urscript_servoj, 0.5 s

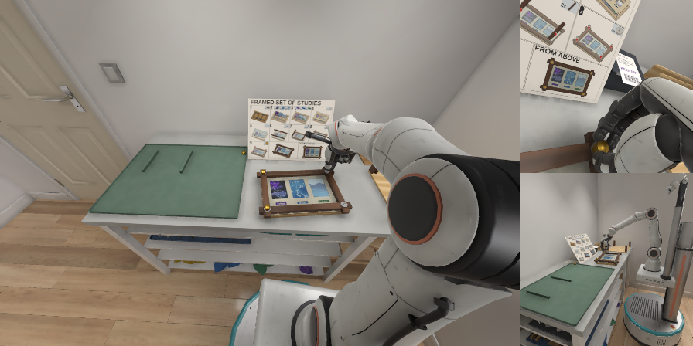R joints 3 4 113 -36 37 33, 636 -59 66, -1 0 -100, 90 -43 -1, 11, tips 20 50 176, 34 82 177, 9 81 177, -15 60 80, -31 59 72. Torso joints 340. Base. Camera 22 168 609, 70 10 -71, 15 -99 0
servoj([0.0452, 0.0754, 1.9655, -0.6341, 0.6442, 0.5688])
rq_move(235)
set_thumb([0.020, 0.050, 0.176])
set_index([0.034, 0.082, 0.177])
set_middle([0.009, 0.081, 0.177])
set_ring([-0.015, 0.060, 0.080])
set_little([-0.031, 0.059, 0.072])
set_torso([0.340])
set_base([0.000, 0.000, 0.0000])

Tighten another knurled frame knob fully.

servoj([-0.0586, 0.1482, 1.8745, -0.9617, 0.9684, 1.0681])
rq_move(255)
set_thumb([0.025, 0.072, 0.169])
set_index([0.031, 0.073, 0.174])
set_middle([0.008, 0.073, 0.174])
set_ring([-0.014, 0.061, 0.079])
set_little([-0.030, 0.059, 0.073])
